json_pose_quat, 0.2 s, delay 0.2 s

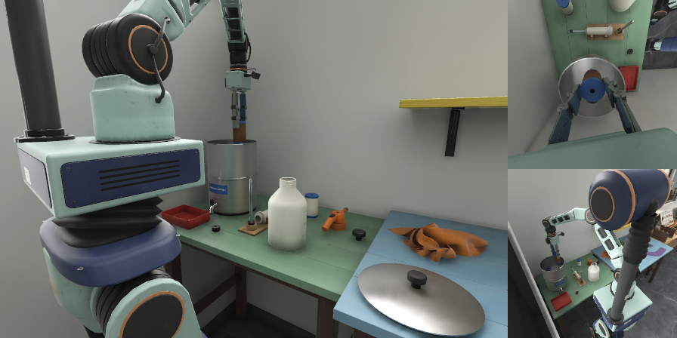R 546 279 357, 1 1 -100, -94 -35 -1, 49. Base. Camera -176 -486 388, 71 68 -20, 69 -72 -1
{"arm": {"position": [0.546, 0.279, 0.357], "rotation": [0.004, -0.821, 0.571, 0.000], "gripper": 0.049}, "base": [0.000, 0.000, 0.000]}

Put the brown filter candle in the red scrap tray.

{"arm": {"position": [0.472, 0.302, 0.399], "rotation": [0.003, -0.821, 0.571, 0.000], "gripper": 0.039}}
